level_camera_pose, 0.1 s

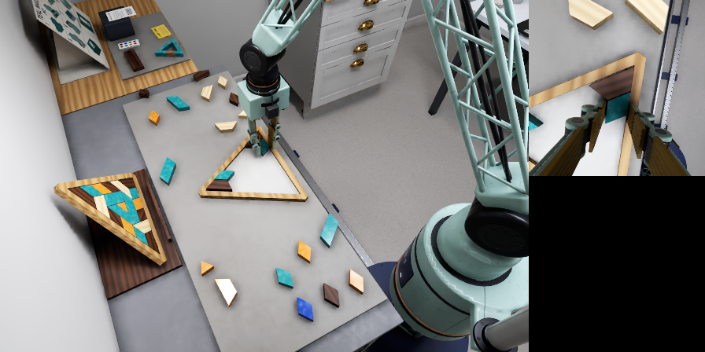R -12 871 747, 0 100 0, 89 0 45, 39. Base. Camera 926, -1 81 58, 100 1 0
R497718437500600500589500545039 B500500500

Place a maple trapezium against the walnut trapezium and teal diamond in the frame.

R497716437500600501589500545039
